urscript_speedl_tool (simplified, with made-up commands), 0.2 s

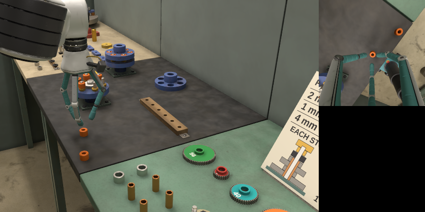R -211 471 878, 0 100 0, -88 0 -48, 35, tips 0 -24 199, 20 11 199, -20 12 199. Base. Camera 524, 0 44 90, 100 -1 0

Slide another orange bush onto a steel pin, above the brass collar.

speedl(in_tool([0.004, 0.002, 0.002, 0.00, 0.00, 0.00]), a=5)
rq_move(204)
set_thumb([0.000, 0.000, 0.000])
set_index([0.000, 0.000, 0.000])
set_middle([0.000, 0.000, 0.000])
set_base([0.000, 0.000, 0.00])
